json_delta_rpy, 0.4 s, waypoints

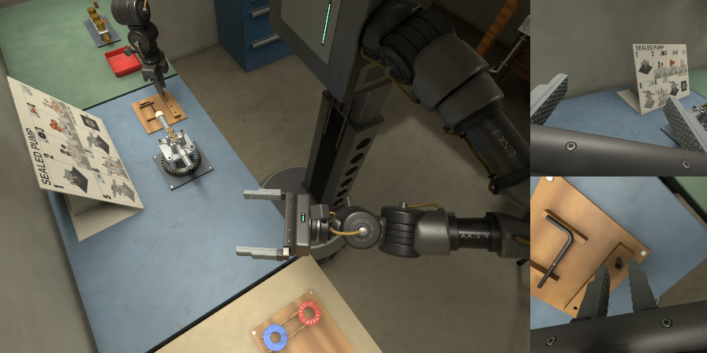R 449 -395 54, 0 0 -100, -55 -83 0, 22. L 457 332 304, 84 -54 -7, -55 -84 -5, 110. Base. Camera 553 571 868, -26 -47 -84, -88 48 1

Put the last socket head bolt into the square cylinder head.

{"right": {"position": {"x": 0.2, "y": -0.4, "z": -13.7}, "rotation": {"roll": 0.0, "pitch": 0.0, "yaw": 0.2}}, "left": {"position": {"x": 0.2, "y": 0.2, "z": -0.1}}}
